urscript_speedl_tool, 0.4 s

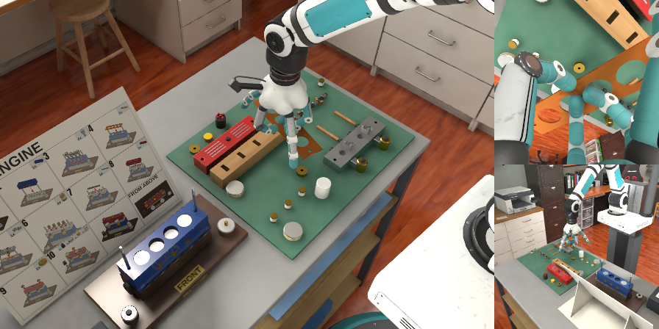R 80 777 726, 0 100 1, 86 -1 52, 14, tips 0 -14 132, 98 -32 140, 9 12 133, -9 12 133, -98 -32 140. Base. Camera 951, 1 78 63, 100 -1 0

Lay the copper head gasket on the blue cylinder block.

speedl(in_tool([-0.062, -0.246, -0.052, 0.02, 0.00, -1.41]), a=5)
rq_move(255)
set_thumb([0.000, 0.000, 0.000])
set_index([0.000, 0.000, 0.000])
set_middle([0.000, 0.000, 0.000])
set_ring([0.000, 0.000, 0.000])
set_little([0.000, 0.000, 0.000])
set_base([0.000, 0.000, 0.000])
